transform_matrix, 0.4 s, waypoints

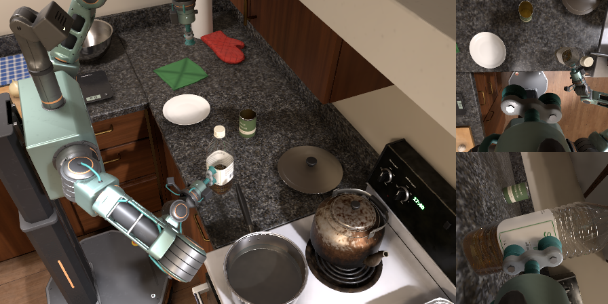R 464 -203 92, 86 51 0, 0 0 100, 0. L 487 27 477, 4 -7 -100, -25 -97 5, 40. Camera 143 -1113 1192, 27 64 -72, 92 -38 0
right matrix: -0.507 -0.002 0.862 0.464 0.862 0.004 0.507 -0.203 -0.005 1.000 0.000 0.092; gripper: 0.000
left matrix: 0.968 -0.247 0.042 0.487 -0.244 -0.967 -0.066 0.027 0.057 0.053 -0.997 0.477; gripper: 0.040

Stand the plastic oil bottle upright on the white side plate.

right matrix: -0.513 -0.009 0.858 0.466 0.858 0.001 0.513 -0.202 -0.006 1.000 0.007 0.132
left matrix: 0.968 -0.247 0.041 0.488 -0.244 -0.967 -0.067 0.028 0.056 0.055 -0.997 0.476
